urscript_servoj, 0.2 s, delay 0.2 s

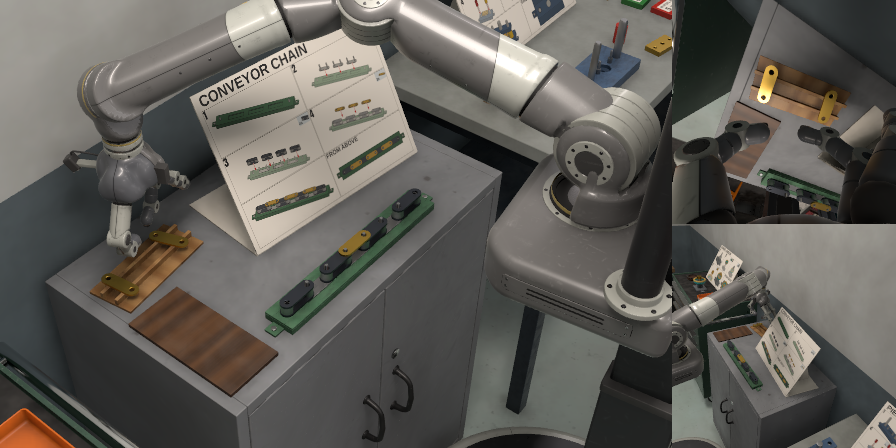R joints 2 70 58 64 150 -88 -32, 699 289 114, -1 -1 -100, 31 -95 0, 34, tips 0 -30 158, 30 125 157, 0 27 160, -30 125 157. Torso joints 885. Base. Camera -189 1139 1210, 38 -63 -67, -85 -52 0
servoj([0.0423, 1.2165, 1.0109, 1.1097, 2.6139, -1.5308, -0.5657])
rq_move(199)
set_thumb([0.000, -0.030, 0.158])
set_index([0.030, 0.125, 0.157])
set_middle([0.000, 0.027, 0.160])
set_ring([-0.030, 0.125, 0.157])
set_torso([0.885])
set_base([0.000, 0.000, 0.0000])

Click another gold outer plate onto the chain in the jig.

servoj([0.1764, 1.2599, 1.0630, 1.1296, 2.5313, -1.5215, -0.5396])
set_torso([0.884])
